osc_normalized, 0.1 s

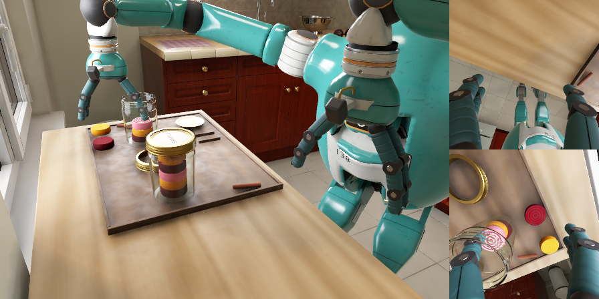R 521 -466 87, 0 0 -100, 70 -72 0, 126, tips 0 -75 145, 12 74 147, -12 74 146. L 462 91 130, 0 0 -100, 0 -100 0, 126, tips 0 75 145, 12 -74 147, -12 -74 147. Base. Camera 857 243 363, -64 -63 -45, -71 71 2

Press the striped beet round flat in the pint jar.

[-0.013, -0.009, -0.012, 0.000, 0.000, 0.000, -1.00, 0.000, 0.000, 0.000, 0.000, 0.000, 0.000, 0.000, 0.000, 0.000, 0.000, 0.000, 0.000, 0.000, 0.000, 0.000, -1.00, 0.000, 0.000, 0.000, 0.000, 0.000, 0.000, 0.000, 0.000, 0.000, 0.000, 0.000, 0.000]
